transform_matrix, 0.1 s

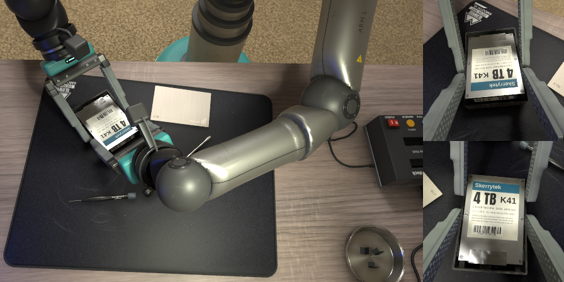R 438 50 23, 12 67 -73, 98 -17 -1, 77. L 444 87 40, -13 -72 -68, -98 18 -1, 69. Camera 584 301 632, -38 -13 -92, -63 76 16
right matrix: 0.131 0.985 0.115 0.438 0.720 -0.174 0.672 0.050 0.682 -0.005 -0.732 0.023; gripper: 0.077
left matrix: -0.130 -0.983 -0.130 0.444 -0.665 0.183 -0.724 0.087 0.735 -0.008 -0.678 0.040; gripper: 0.069

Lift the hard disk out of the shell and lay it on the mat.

right matrix: 0.137 0.984 0.116 0.437 0.730 -0.180 0.660 0.049 0.670 -0.006 -0.742 0.012; gripper: 0.068
left matrix: -0.136 -0.981 -0.135 0.444 -0.698 0.192 -0.690 0.086 0.703 0.000 -0.711 0.045; gripper: 0.060
